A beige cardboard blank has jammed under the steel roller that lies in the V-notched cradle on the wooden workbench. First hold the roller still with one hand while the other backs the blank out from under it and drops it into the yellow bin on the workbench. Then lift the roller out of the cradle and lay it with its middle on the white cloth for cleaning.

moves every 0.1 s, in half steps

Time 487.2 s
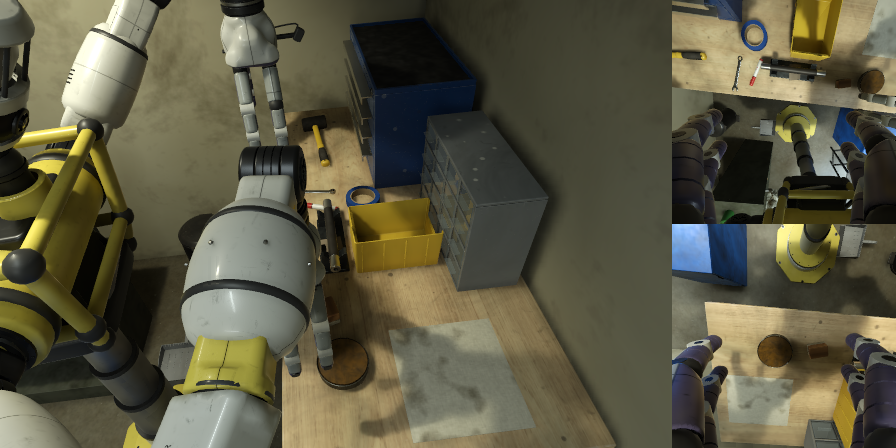C543 R472671371500600500481500598202t529383735i529616735m471616735r471384735e458606256 L452616468500600500520500402202t529617735i529383735m471383735r471617735e375556555

Rt500501500i500499500m500499500r500501500 Lt500499500i500501500m500501500r500499500
R500500506t500512500i500488500m500488500r500512500 L502504502500498500500t500488500i500512500m500512500r500488500
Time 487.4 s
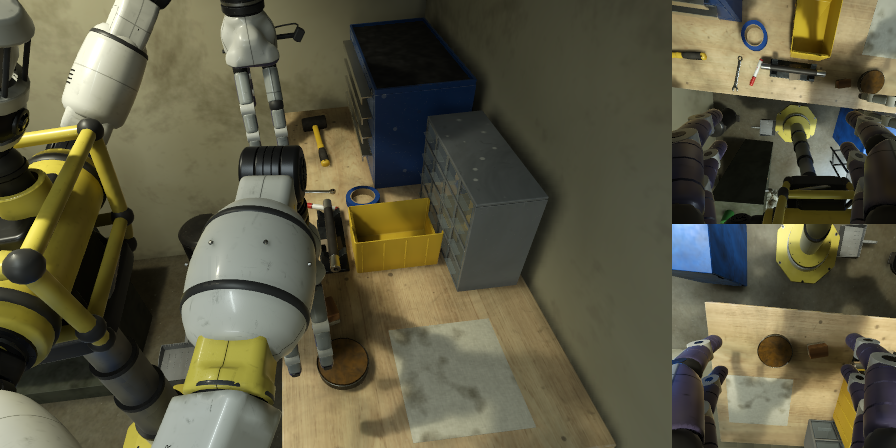C543 R472671371500600500481500598202t529385735i529615735m471615735r471385735e458606256 L452616468500600500520500402202t529616735i529385735m471385735r471616735e376556555

R497500514 L504508506500492500500
R497500522500502498500t500510499i500489499m500489499r500511499 L505512512500488502500t500490500i500511500m500511500r500489500
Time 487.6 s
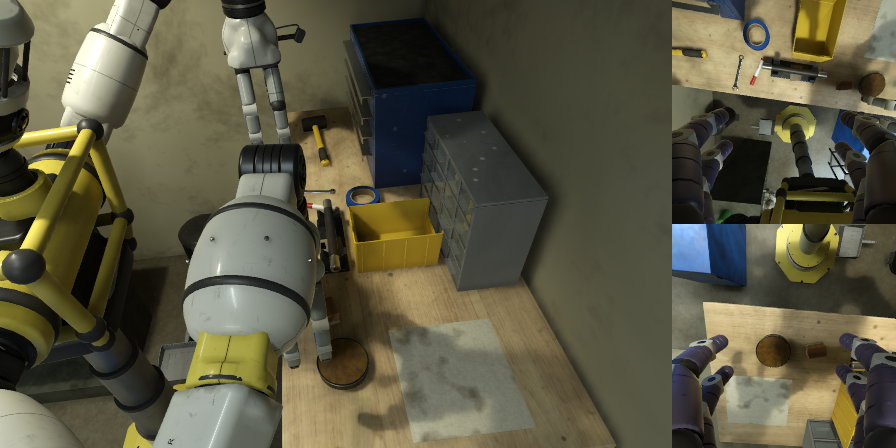C543 R472671373500600500481500598184t529395735i529605735m471605735r471395735e458606257 L452618469500600500524500403185t529605735i529395735m471395735r471605735e375556556

R496498526t500506499i500490499m500490499r500510499 L507514514498488502500t500494500i500511500m500511500r500489500
R496498528500502498500t500505500i500489500m500489500r500511500 L509516515498486500500t500495500i500511500m500511500r500489500
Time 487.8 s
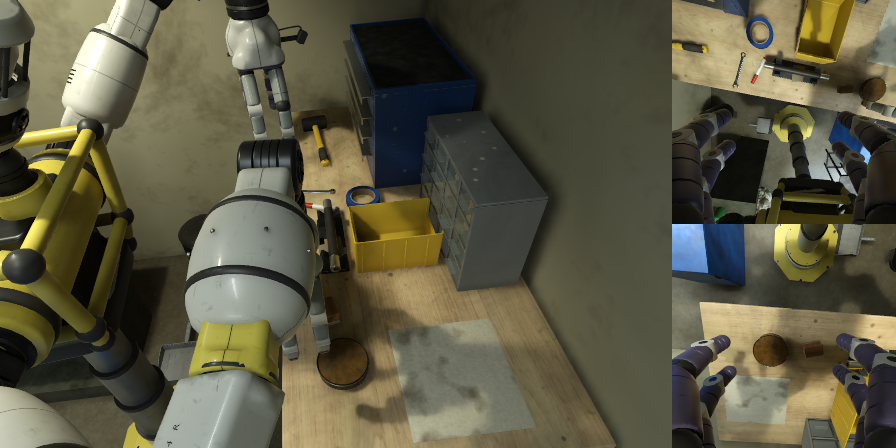C543 R472671376501600500482500598173t529399734i529598734m471598734r471402734e459605259 L453619471499600499529499404174t529601735i529402735m471402735r471598735e375557557

R496498530500504498500t500506500i500488500m500488500r500512500 L509518517500484500500t500494500i500511500m500511500r500489500
R494498532500504498500t500508500i500488500m500488500r500512500 L509520519500482502500t500493500i500511500m500511500r500489500
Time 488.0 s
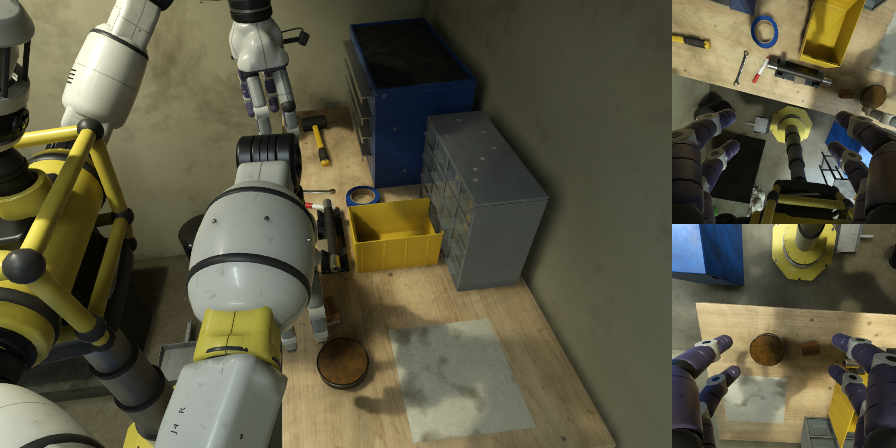C543 R471671380502600500484501599162t529403734i529591735m471591735r471409735e461604263 L454621473499600499535500406164t529597735i529408735m471408735r471592735e375557558

R494498536500502496500t500508500i500488500m500488500r500512500 L511522519498480502500t500492500i500511500m500511500r500489500
R494498540502502496500t500508500i500488500m500488500r500512500e506484530 L511524521498478502500t500492500i500511500m500511500r500489500
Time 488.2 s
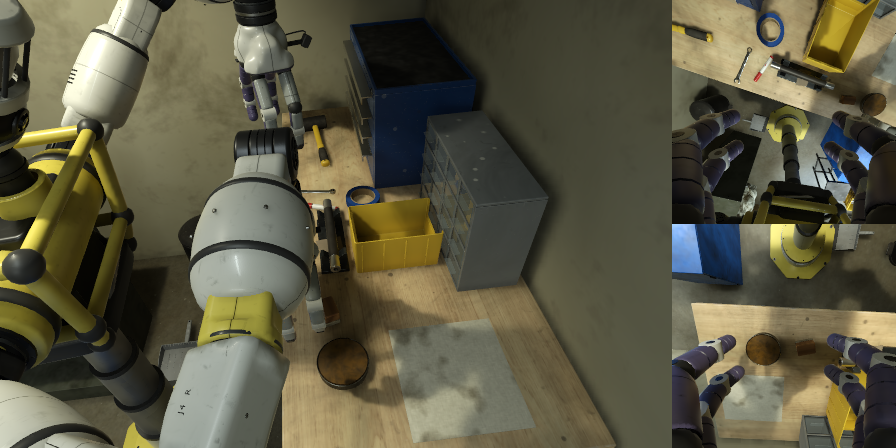C543 R471671384503600499485501599149t529409734i529583734m471583734r471417734e462603266 L455624475498600498543499410151t529592735i529416735m471416735r471585735e375558559

R494498542502504496500t500509500i500488500m500488500r500512500 L511524523500478500500t500492500i500511500m500511500r500489500
R494498542t500509500i500488500m500488500r500512500 L511522521500480500500t500491500i500511500m500511500r500489500e491502510
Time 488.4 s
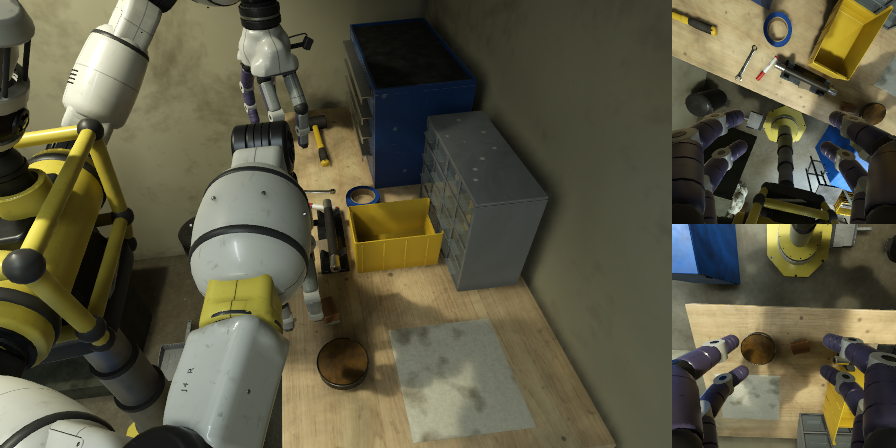C543 R470670388504600500486501599135t529415734i529575734m471575734r471424734e462601270 L456626477497600498550499414139t529587735i529422735m471422735r471578735e375559560

R493498544502502496500t500510500i500488500m500488500r500512500 L511522521498480500500t500491500i500511500m500511500r500488500e491502510
R495498544502504496500t500510500i500488500m500488500r500512500 L513522521498480500500t500491500i500511500m500512500r500488500e493504510
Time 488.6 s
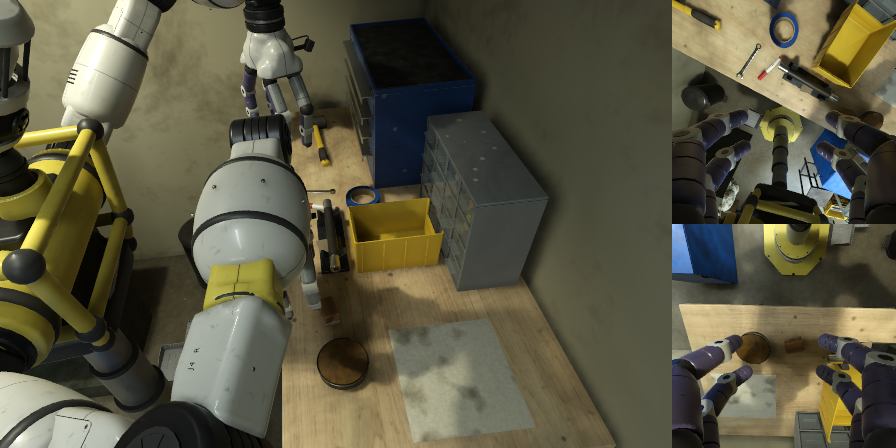C543 R469670393506600500488501599122t529421734i529568734m471568734r471432734e464600275 L458629479497600497557499418126t529580735i529429735m471429735r471570735e374559561

R494498542500504496500t500510500i500488500m500488500r500512500 L511522521498480500500t500490500i500512500m500512500r500488500
R494498540t500510500i500488500m500488500r500512500 L509522519500480502500t500490500i500512500m500512500r500488500
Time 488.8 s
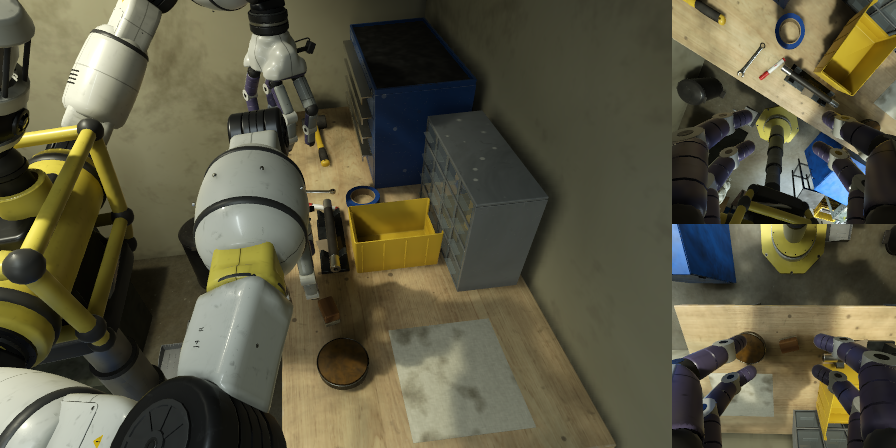C543 R469670398507600499489502599108t529427734i529561734m471561734r471439734e464598280 L459631481497600496564499423112t529574735i529437735m471437735r471563735e374560562

R493500544502504496500t500511500i500488500m500488500r500512500 L511524521500480502500t500490500i500512500m500512500r500488500
R493502544t500512500i500488500m500488500r500512500 L513524521498480500500t500489500i500512500m500512500r500488500
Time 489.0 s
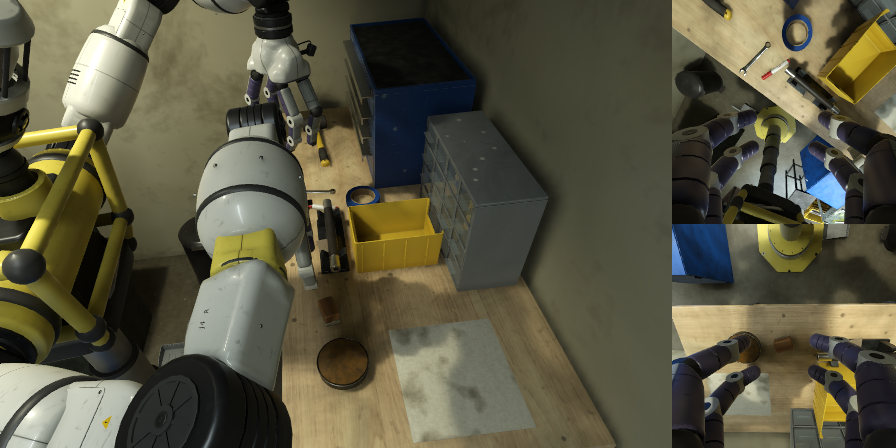C543 R468670403508600499491501600093t529435734i529553734m471553734r471447734e465597285 L460634484496600496570500428098t529567735i529444735m471444735r471556735e374561563

R491502544502504496500t500512500i500488500m500488500r500512500 L511524521498480500500t500489500i500512500m500512500r500488500
R494500542t500512500i500488500m500488500r500512500e502486536 L509524521500480500500t500488500i500512500m500512500r500488500
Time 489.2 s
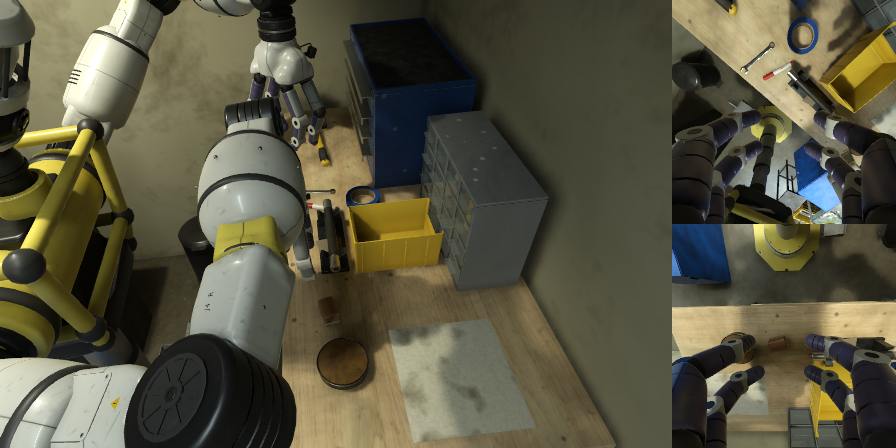C543 R467670408509600499492502600078t529443734i529546735m471546735r471454735e466597289 L461637486496600495575500434083t529560735i529451735m471451735r471548735e373562564

R494502542502502496500t500512500i500488500m500488500r500512500 L511526519500480500500t500488500i500512500m500511500r500489500
R496502542502502496500t500512500i500495500m500495500r500505500 L511524519500480500500t500488500i500506500m500506500r500494500
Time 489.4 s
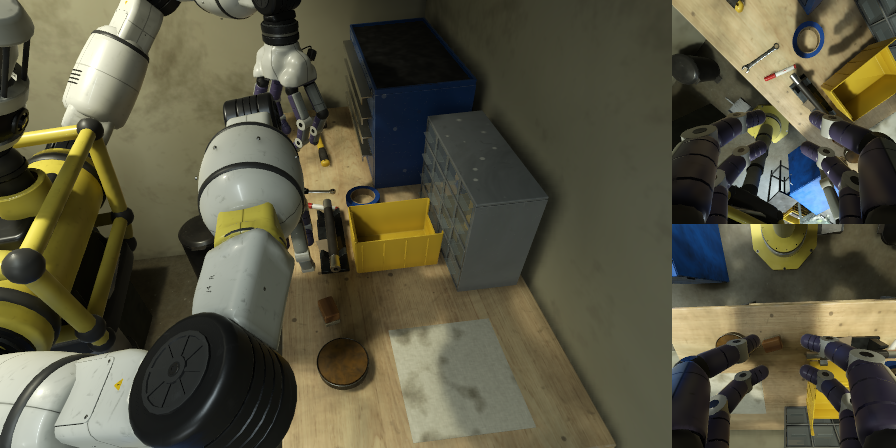C543 R467670412510600499493502600062t529451734i529539735m471539735r471461734e466595294 L462640488496600494580500440068t529552735i529459735m471458735r471542735e373562565

R493504544502504496500t500512500i500495500m500495500r500505500 L511526523498480502500t500487500i500504500m500504500r500496500
R493502544t500512500i500497500m500497500r500503500 L511528523498480500500t500498499i500503499m500503499r500497499e491506510
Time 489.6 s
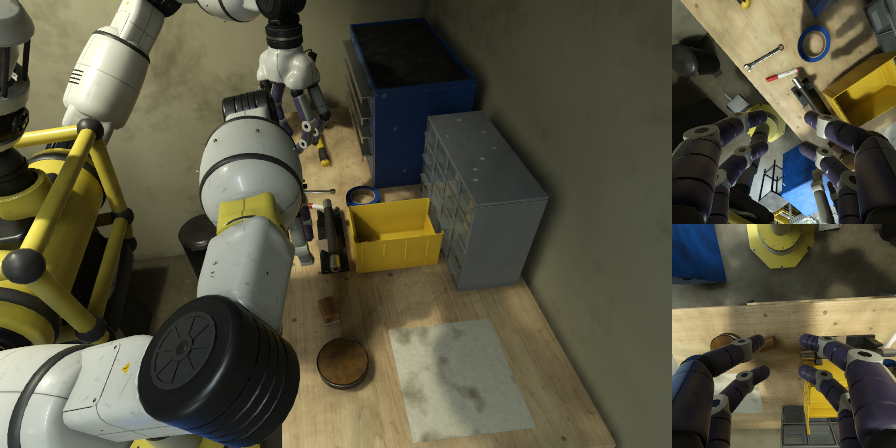C543 R466671417511599499495502600053t529459734i529537734m471537734r471463734e467594299 L464643490495600493585500447058t529544735i529460735m471460735r471540735e373564566

R493504544502502498500t500501499i500495499m500495499r500505499 L511530525498480500500t500495498i500511497m500511497r500489497e491506512
R491504544500502496500t500507498i500485496m500485496r500515496 L513532525498480500500t500499500i500501500m500501500r500499500e493508514
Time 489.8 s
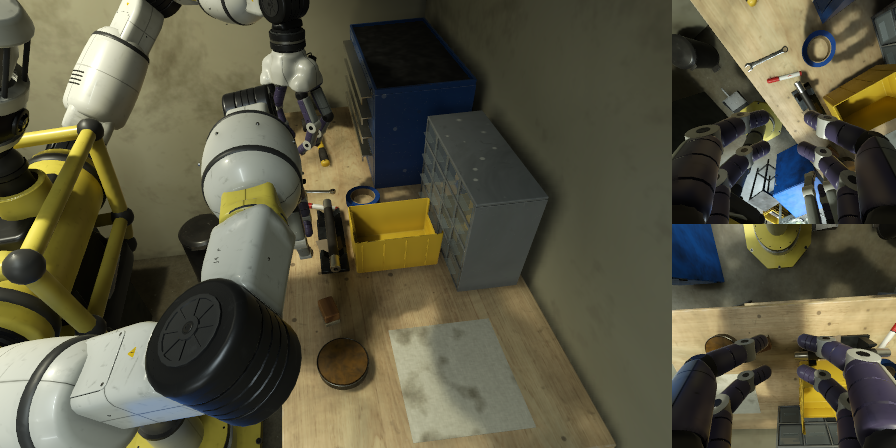C543 R465671422511599499496502600048t529461734i529534734m471534734r471466734e467594304 L465646493496600492589500454052t529543734i529466733m471466733r471534733e372564567

R493504544500502496500t500503499i500497499m500497499r500503499 L515532525498480498500t500493499i500505499m500506499r500495499e493510516
R493506544502504496500t500509499i500493498m500493498r500507498 L513534525498478498500t500489498i500510497m500510497r500490497
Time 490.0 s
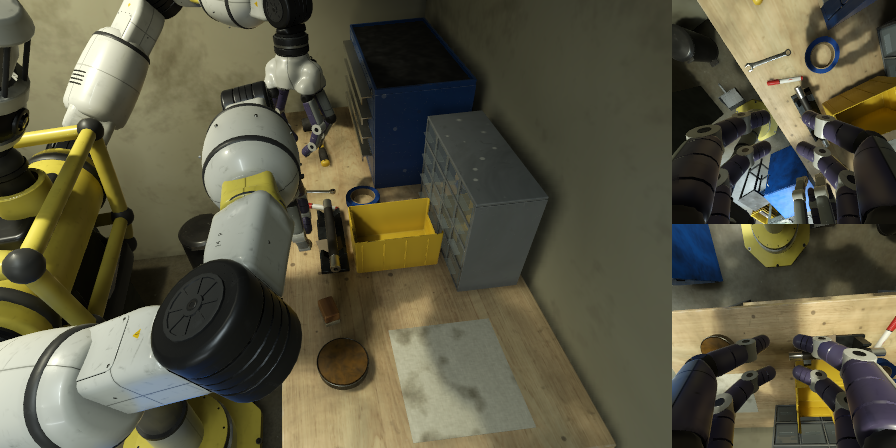C543 R465672427513599498497502600037t529465733i529528732m471528732r471472732e467593309 L466650496496600491592500461048t529540734i529466733m471466733r471534733e372565569

R494506542t500500502i500508503m500508503r500492503 L513534525498480500500t500497501i500496501m500496501r500504501
R496506540502502496500i500507502m500507502 L513534525498480500500
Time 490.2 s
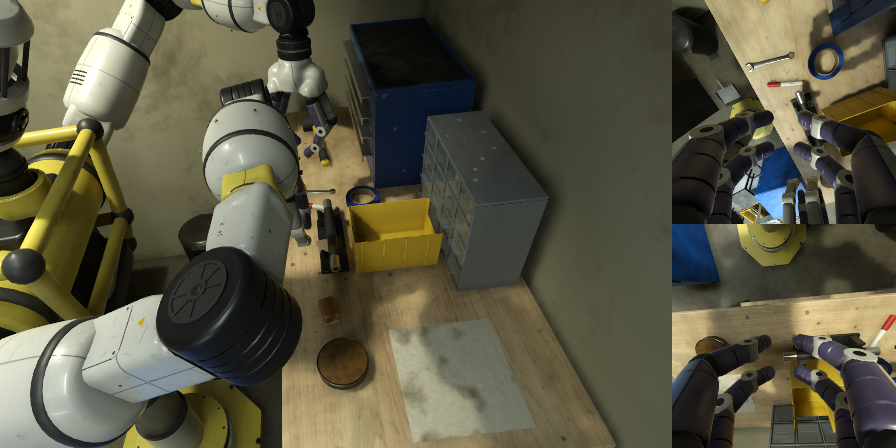C543 R464672431514599498498502600038t529467734i529531734m471531734r471469734e467593314 L468654498496599490595500469044t529536734i529467733m471467733r471533733e372567571

R496508542502502496500r500493502e496494540 L514536527498480498500
R494510542502504496500e494492540 L513536525498480498500t500501500
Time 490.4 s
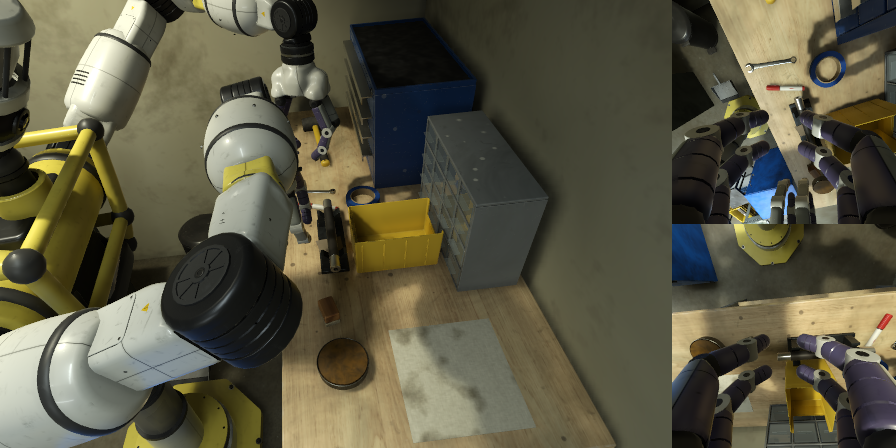C543 R464673436515599498500502600044t529465735i529535734m471535734r471465735e466592319 L469658501498599489597500476051t529538735i529462735m471462735r471538735e371569572

R494510542502504496500e496496540 L511534523498480500500e502532526
R496514540502502496500e496500540 L513534523500480500500e504538528
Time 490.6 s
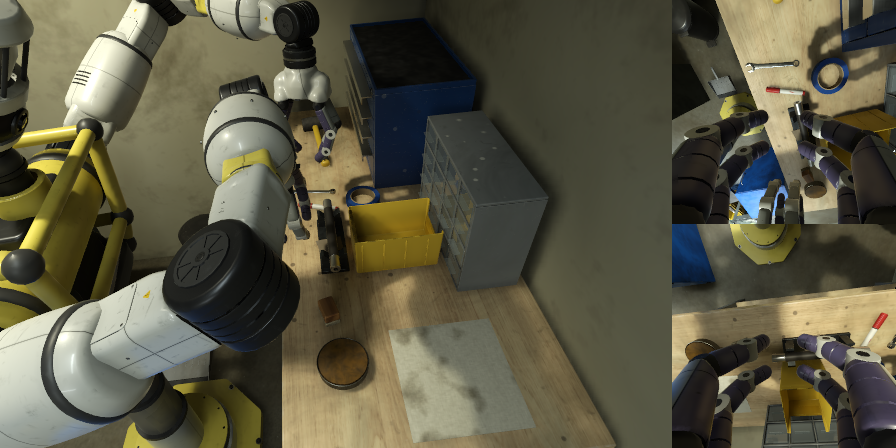C543 R463674440516599498501502600044t529465735i529535734m471535734r471465735e466592324 L471661504498599488599500484052t529538735i529461735m471461735r471539735e372572575

R500518540502502496500e496502538 L513536523500480498500
R498522536 L511534517498478500500
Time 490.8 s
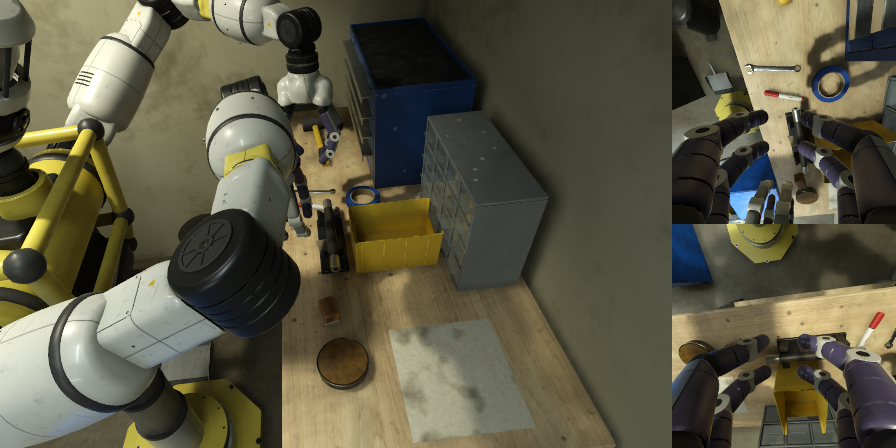C543 R463677445517599498502502600044t529465735i529535734m471535734r471465735e465592329 L472665506499599488600500493052t529539735i529461735m471461735r471539735e372575577

R500524534502500498500 L511532515498478500500
R504528532 L511534515498480498500e499520516
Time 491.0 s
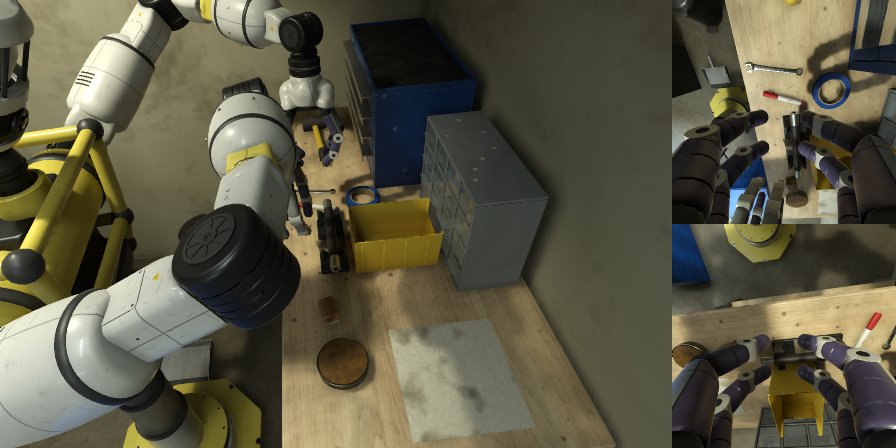C543 R463680448517599498502502600044t529465735i529535734m471535734r471465735e465593333 L474669508500599487600500501052t529539735i529461735m471461735r471539735e372576578

R504532528 L511534513498480498500e501534524
R503532522 L512538509498486500500e507536520
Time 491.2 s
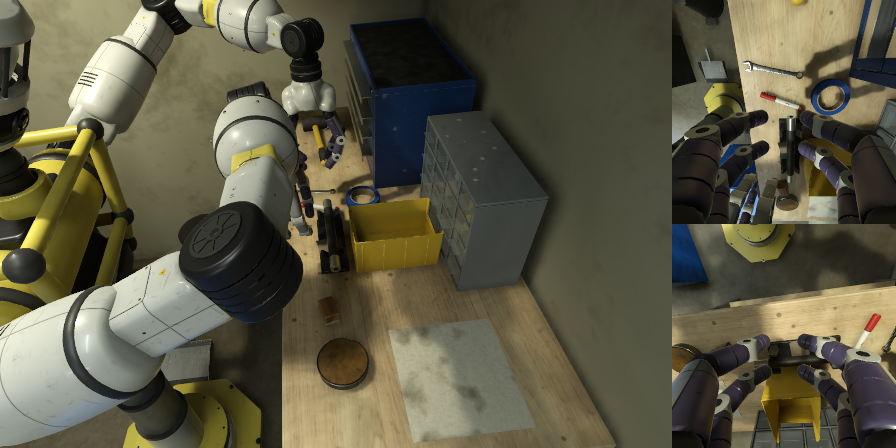C543 R463683452517599498502502600044t529465735i529535734m471535734r471465735e465595336 L475673509501599486600500509052t529539735i529461735m471461735r471539735e373580580

R505532516 L516548505
R507532514 L518556499
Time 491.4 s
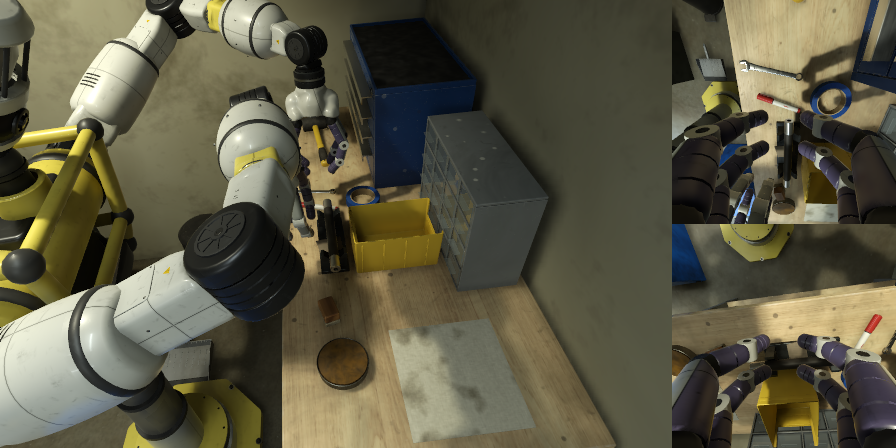C543 R464687453517598498502502600044t529465735i529535734m471535734r471465735e466597338 L477679509500599486600501509052t529539735i529461735m471461735r471539735e375583581

R505530512 L515556491500500498500
R505526510 L513550487
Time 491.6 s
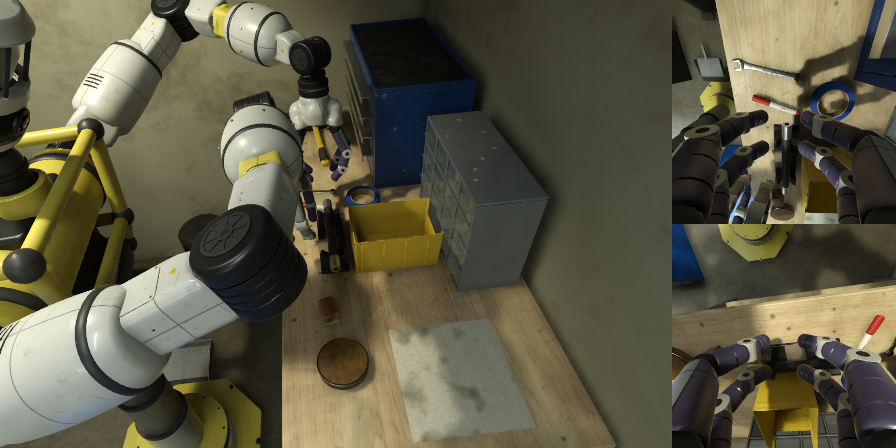C543 R465690455517599498502502600044t529465735i529535734m471535734r471465735e466599339 L478685508500599486600501509052t529539735i529461735m471461735r471539735e377585581

R503522510 L511544485
R504520508 L511536485
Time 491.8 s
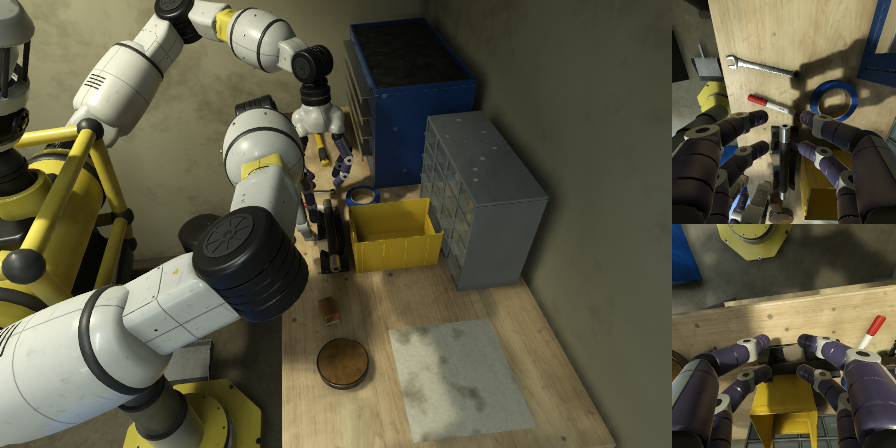C543 R465692456517599498502502600044t529465735i529535734m471535734r471465735e466601341 L480689506501599486600501509052t529539735i529461735m471461735r471539735e380587580

R504518508 L509532486
R504516506 L507524490e510502495
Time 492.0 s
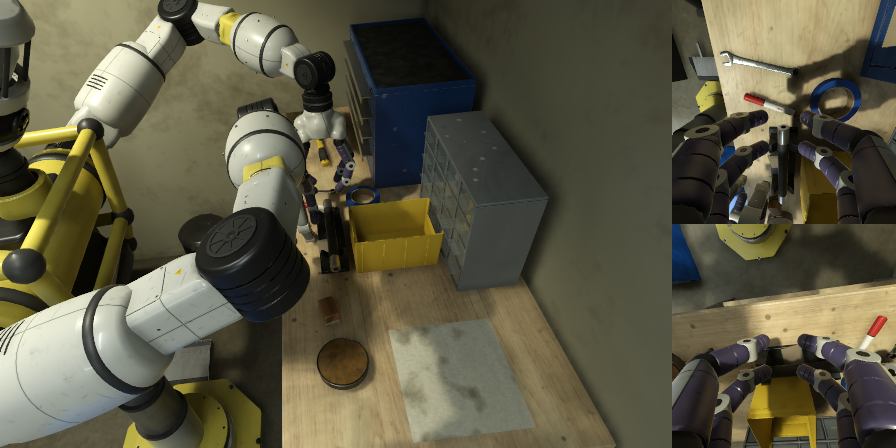C543 R466694457517599498502501600044t529465735i529535734m471535734r471465735e467602341 L480693505501599486600501509052t529539735i529461735m471461735r471539735e382588579

R502514506 L504522492e506500494
R502510504e498498504 L504514494
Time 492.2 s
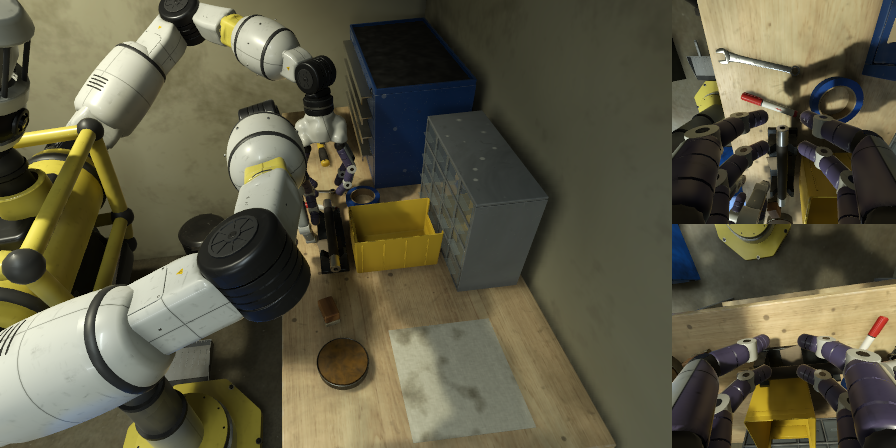C543 R466696457517599498502501600044t529465735i529535734m471535734r471465735e467603342 L481695504501599486600500509052t529539735i529461735m471461735r471539735e383588578

hold
hold
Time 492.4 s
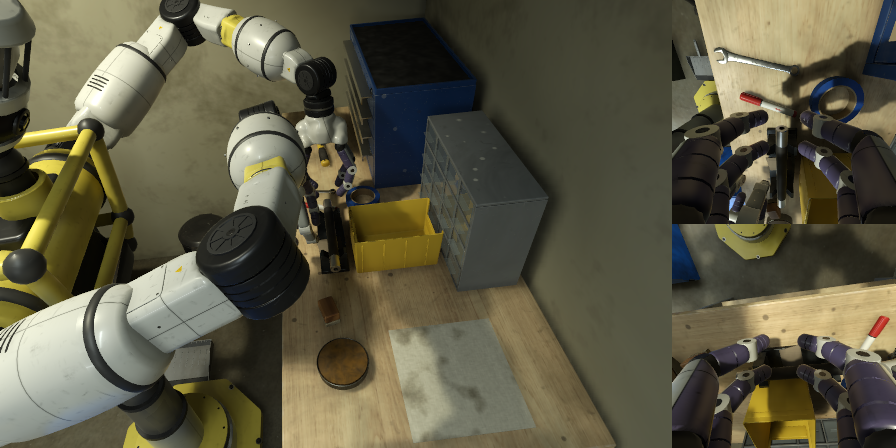C543 R466696457517598498502501600044t529465735i529535734m471535734r471465735e467602342 L481695504501599486600500509052t529539735i529461735m471461735r471539735e383588578

hold
R500502500 L500504500t500499500i500501500m500501500r500499500
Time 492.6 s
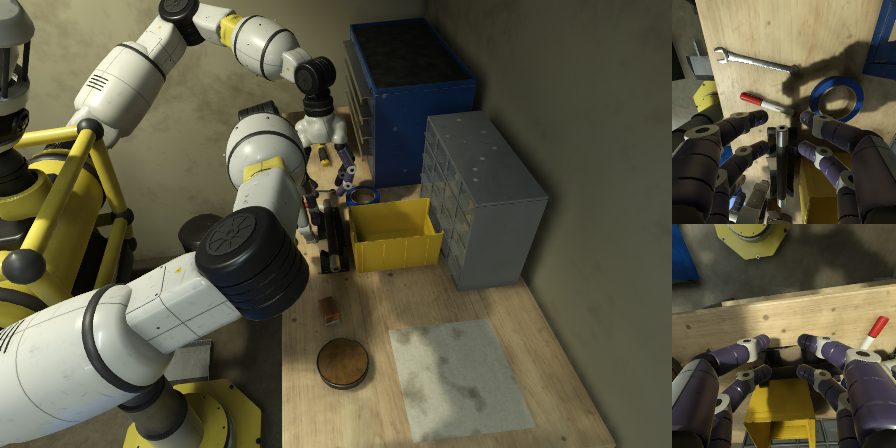C543 R466696457517598498502501600044t529465735i529535734m471535734r471465735e467602342 L481695504501599486600500509052t529539735i529461735m471461735r471539735e383588578

R502518504 L498526496t500488500i500512500m500512500r500488500
R504534506 L497546490
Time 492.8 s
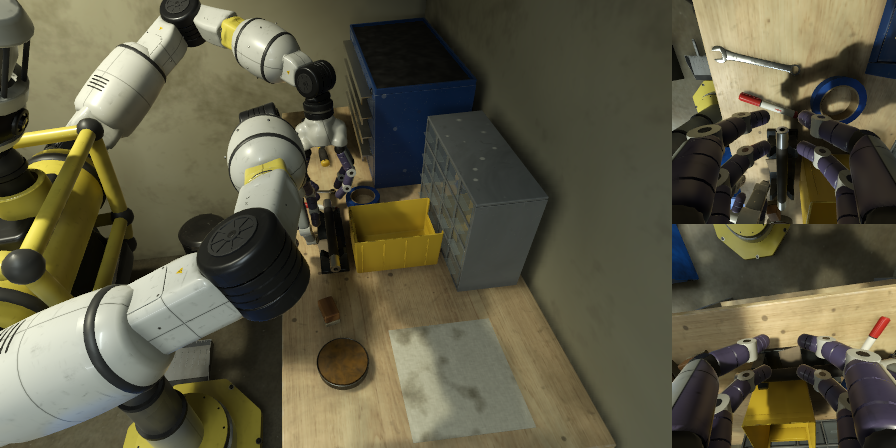C543 R466699458517598499502501600044t529465735i529535734m471535734r471465735e467603342 L481699503501599486600500509039t529531735i529467735m471467735r471533735e383589578

R506546508 L497550488t500488500i500512500m500512500r500488500
R506546508 L499538490t500497499i500504499m500504499r500496499
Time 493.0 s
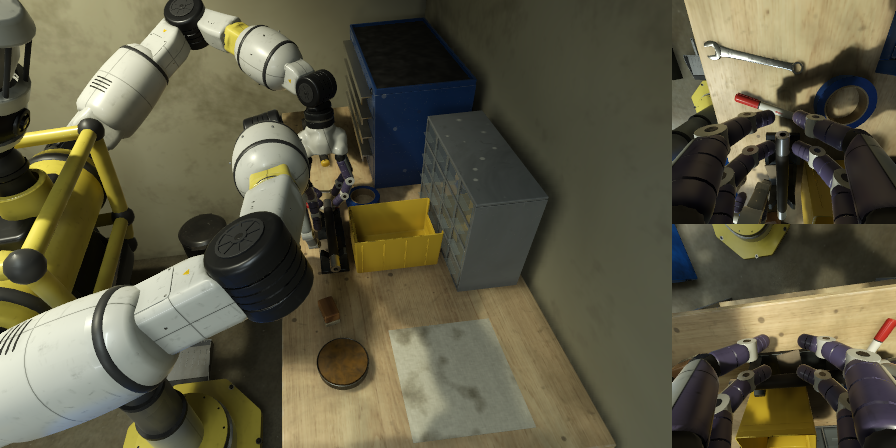C543 R467704459517599498502502600044t529465735i529535734m471535734r471465735e467606344 L481704502501599486600500509026t529525735i529474735m471474735r471526735e385591578

R504546508 L496522494t500491497i500513496m500513496r500487496
R506542506e504518508 Lt500497499i500504499m500504499r500496499
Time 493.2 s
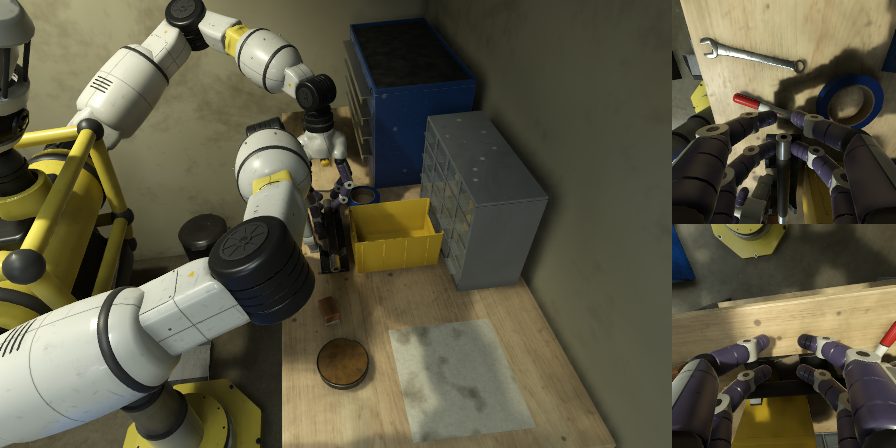C543 R467709460517599498502502600044t529465735i529535734m471535734r471465735e468609345 L480706501501599486600500509016t529521733i529480733m471475734r471525734e386592578

R506536504e502510506 Lt500492498i500511497m500513496r500488496
R506526502e502510506 Lt500489496i500516494m500521492r500479492
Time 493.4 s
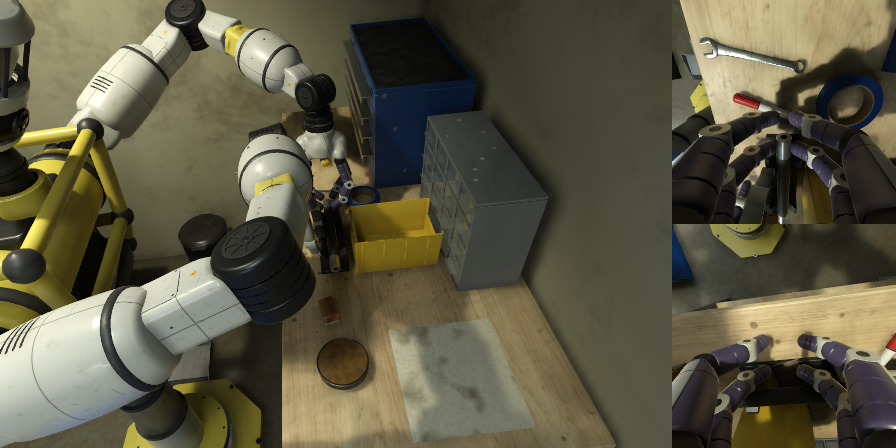C543 R468712460517598498502502600044t529465735i529535734m471535734r471465735e468610346 L480706502501599486600500509009t529518732i529484732m471476734r471525734e386592578

R504514506 Li500516493m500522491r500478491
R504506508r500501500 Lt500496498i500507497m500519493r500481493
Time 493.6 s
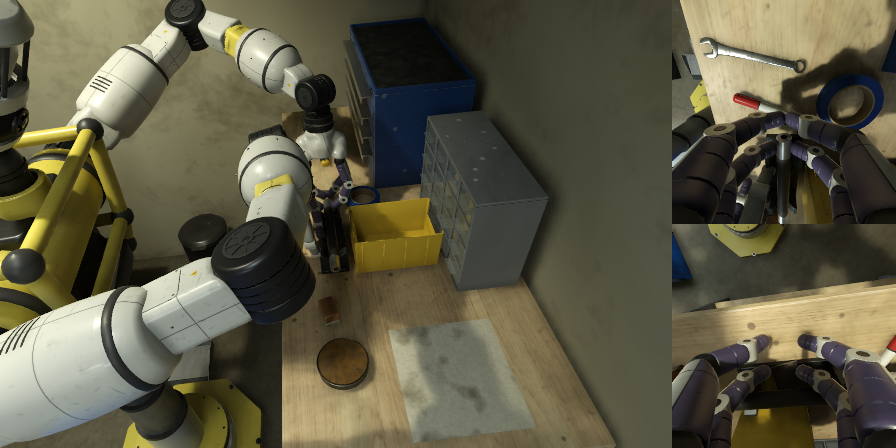C543 R468713461518598498503501600044t529465735i529535734m471533733r471463735e468611347 L480706501501599486600500509000t529513730i529491729m471476734r471524734e386592579

R504504506 Lt500502501i500498501m500513496r500486496
Rm500503502 Lt500507503i500490504m500505499r500495499
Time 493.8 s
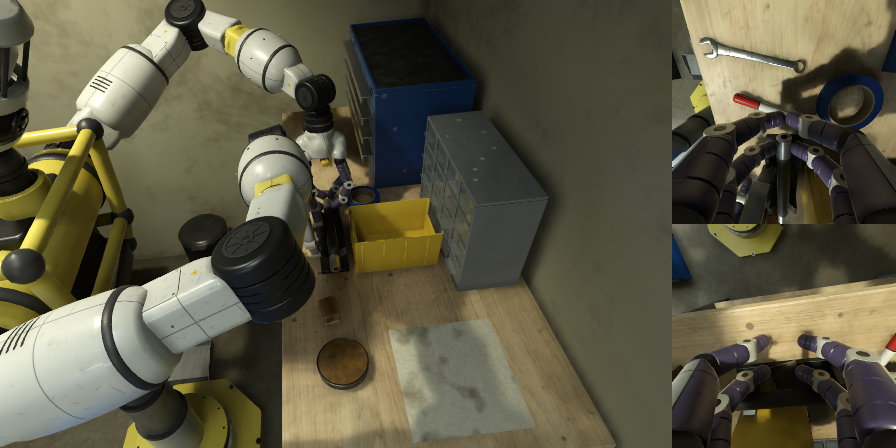C543 R468713461518598498503501600044t529465735i529535734m471532733r471463735e468611347 L480706502502599486600500509000t529514731i529490729m471476734r471524734e386592579

Rm500504502 Lt500508503i500488504m500502499r500497499
Rr500504499 Lt500504501i500494502m500507498r500493498
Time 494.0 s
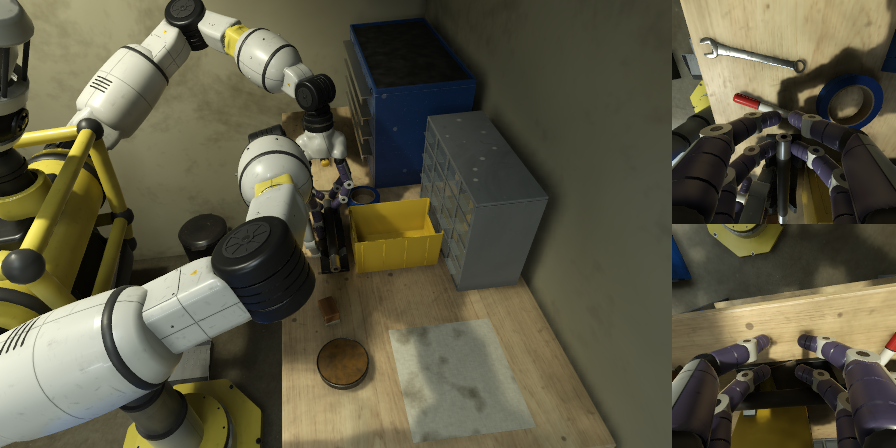C543 R468713461518598498503501600044t529465735i529535734m471532733r471463735e468611347 L480706502502599486600500509013t529520733i529481732m471475734r471525734e386592579

R502504502t500507500i500495501m500498502r500508500 Lt500499499i500502499m500510496r500490496
R502504504500492502500t500513499i500489500m500491501r500513499 Lt500495499i500507498m500513496r500487496
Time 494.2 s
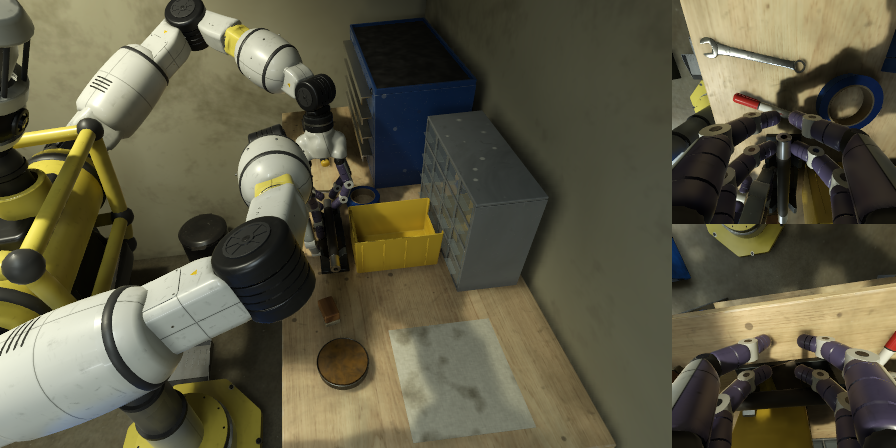C543 R468713462518598499502501600038t529469735i529533735m471530734r471468735e468611347 L480706502502599486600500509010t529519732i529483732m471476734r471525734e386592579

R500504506498486502500t500513500i500488500m500490501r500512500 Lt500495498i500508497m500514495r500486495
R500504504498488502500t500505500i500488500m500501501r500501500 Lm500514495r500485495
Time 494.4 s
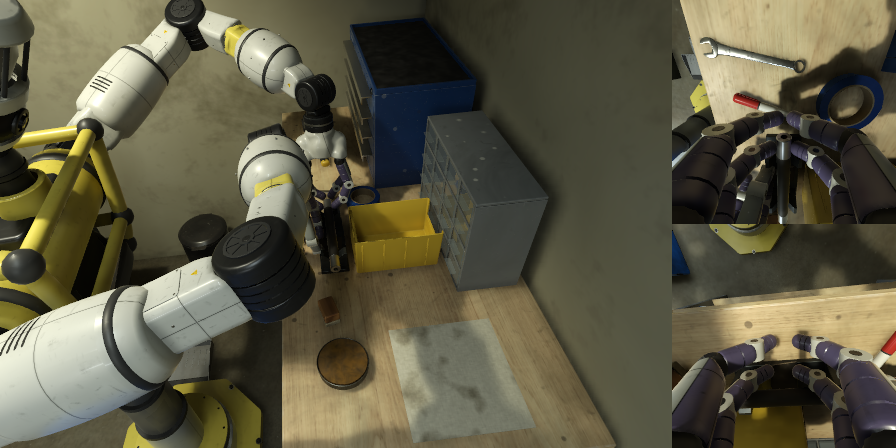C543 R468713462518598499498501600021t529478735i529524735m471526735r471469736e468611347 L480706502502599486600500509002t529515731i529488730m471476734r471524734e386592579

R500506502t500504500i500495500m500503500r500501499 Lt500499500i500501500m500513496r500487496
Rt500501499i500499499m500497499r500505498 Lt500501501i500498501m500511496r500488496
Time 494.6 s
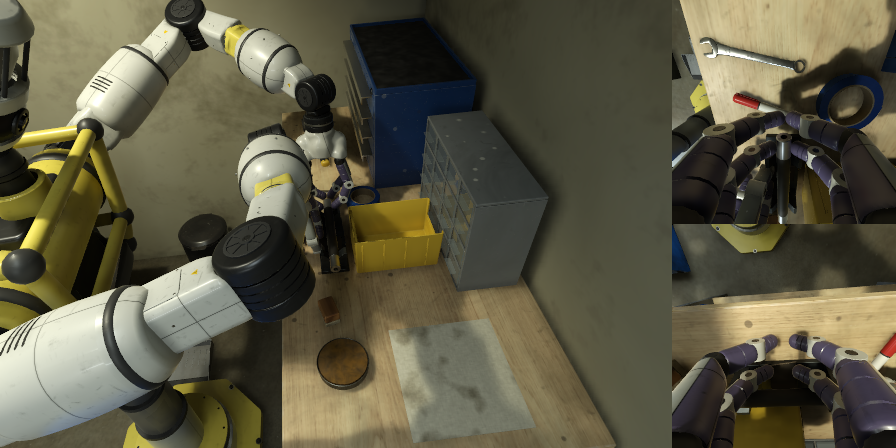C543 R468713462518598499497502600016t529479735i529521735m471527734r471469735e468611348 L480706502501599486600500509001t529515731i529489730m471476734r471524734e386592579

Rt500506498i500495497m500490498r500512497 Lt500502501i500497501r500489496
Rt500510496i500486494m500481495r500521494 Lt500502501i500497501m500509497r500491497
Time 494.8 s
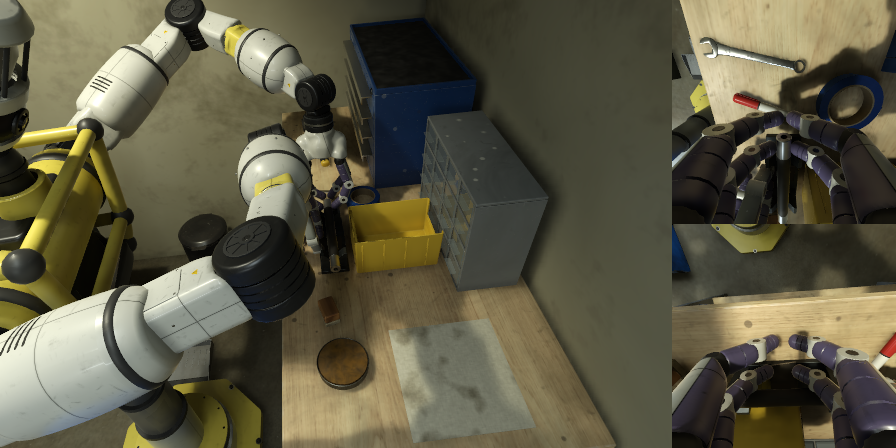C543 R468713463518598499497501600010t529482733i529518733m471526735r471468736e468611348 L480706502502599486600500509004t529516732i529487731m471476734r471524734e386592579

Rt500516493i500477490m500472489r500531488 Lt500503500i500496501m500508497r500492497
R500506498t500514494i500480491m500470488r500533487 Lt500502500
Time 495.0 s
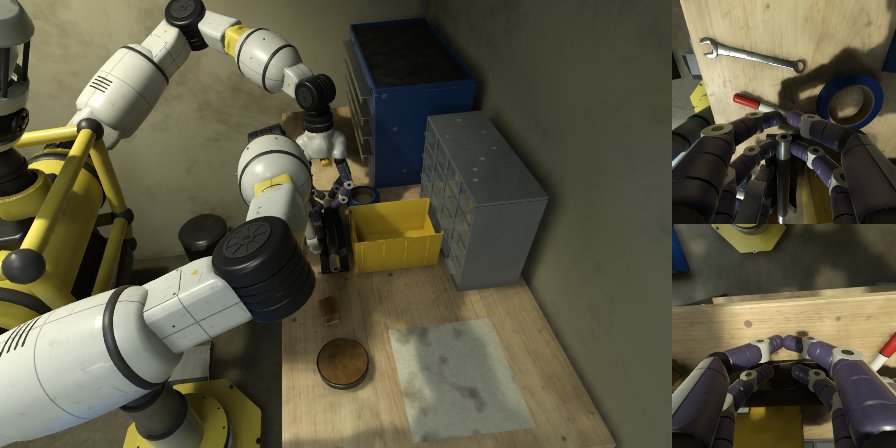C543 R468713463518598499496501600000t529489731i529509729m471526735r471469736e468611348 L480706502502599486600500509007t529518732i529485731m471476734r471525734e386592579

Rt500507497i500490496m500474490r500529489
Rt500500499i500499500m500482494r500521493 Lt500498499i500502499m500511496r500489496
Rt500494502i500507503m500490497r500512496 Lt500496499i500506498m500514495r500485495
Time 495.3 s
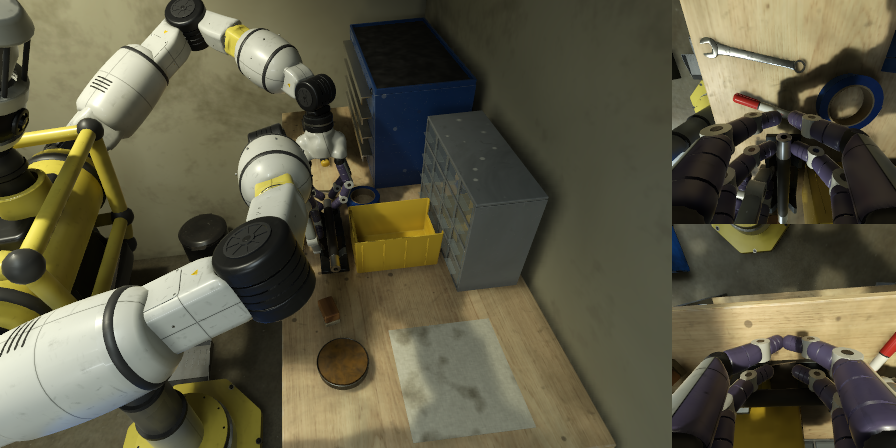C543 R468713463518598499496501600000t529488731i529510730m471526735r471469736e468611347 L480706502502599486600500509008t529518732i529484731m471476734r471525734e386592579

R496502498t500492503i500511504m500494499r500509498 Lt500496499i500506498m500515495
R490500497m500494498 Lr500485495
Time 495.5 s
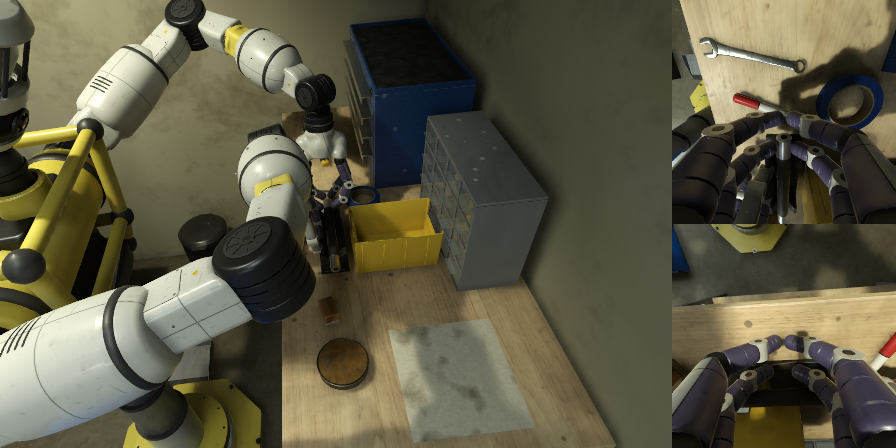C543 R467713462518598499496501600006t529483732i529515732m471526735r471469736e468611347 L480706502501599486600500509001t529515731i529488730m471476734r471524734e386592579

R478498497t500503499i500497498m500486495r500517494 Li500501500m500514495r500486495
R468496496t500511495i500484493m500476491r500525490 Lt500501501i500498501m500512496r500488496
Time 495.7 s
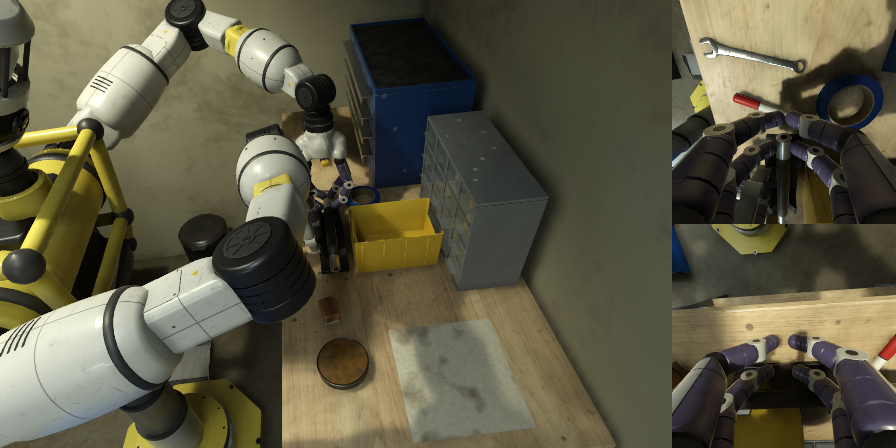C543 R465713462518598499496501600011t529482733i529518733m471527735r471469736e468611347 L480706502501599486600500509000t529514731i529489730m471476734r471524734e386592579

R452492495t500514494i500480491m500471488r500530488 Lt500502501i500497501m500511496r500489496
R442488493t500510496i500486494e494482506 Lt500503501i500496501m500510497r500490497
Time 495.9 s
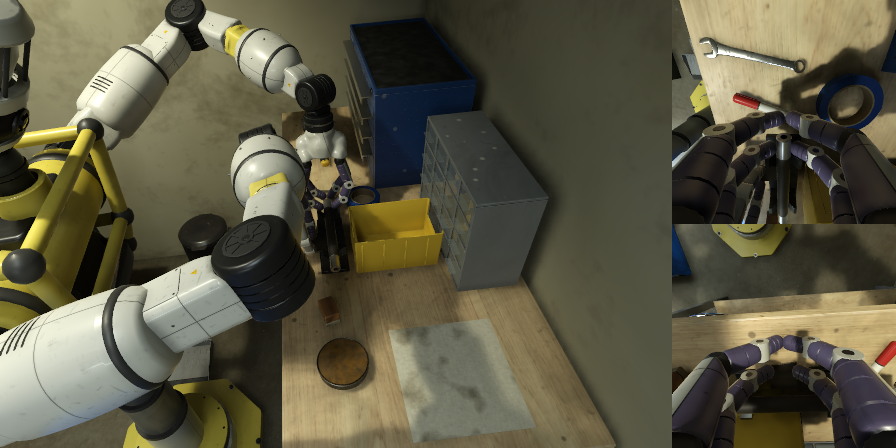C543 R460712462518598500496501600000t529488730i529509729m471527735r471470736e468611348 L480706502501599486600500509002t529515731i529488730m471476734r471524734e386592579

R448466491498490502500t500502499i500497499m500479492r500523492e492472498 Lm500509497r500491497
R463442490498480504500t500496501i500505502m500487495r500514495e495472488 Lt500502500i500497501r500492497
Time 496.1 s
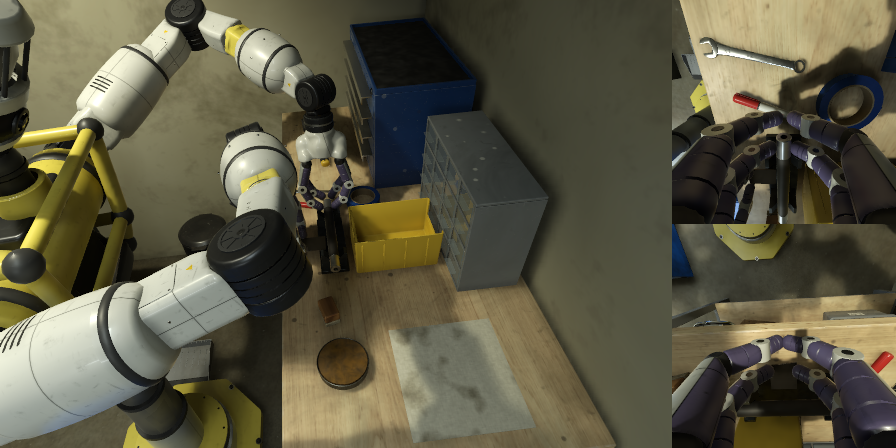C543 R454709461518598500493501600000t529489730i529510729m471527735r471470736e467607347 L480706502501599486600500509006t529517732i529486731m471476734r471524734e386592579

R483422487498472506500t500491503i500511504m500494498r500508498e497472478 Li500499500r500491497
R499414486496466506500t500493503e498470474 Lt500499500i500501500m500510497r500490497
